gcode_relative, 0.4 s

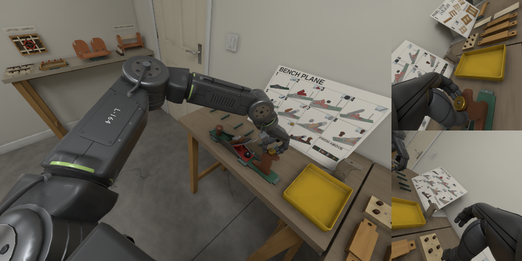R 431 -399 1042, 41 9 -91, 89 19 42, 52, tips 11 7 104, 18 72 105, 3 72 105, -8 31 50, -17 32 45. L 556 -32 969, -1 2 -100, -47 88 2, 30, tips 12 -18 104, 20 -60 105, 5 -61 105, -8 -34 55, -18 -33 50. Base. Camera 127 38 1376, 65 35 -67, 47 -88 0

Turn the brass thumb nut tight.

T1 G91 G1 X-0.2 Y-0.4 Z-0.1 A0.0 B0.0 C0.0 S51.7
T2 G91 G1 X-1.1 Y-0.8 Z-0.9 A-0.1 B0.0 C41.8 S30.2
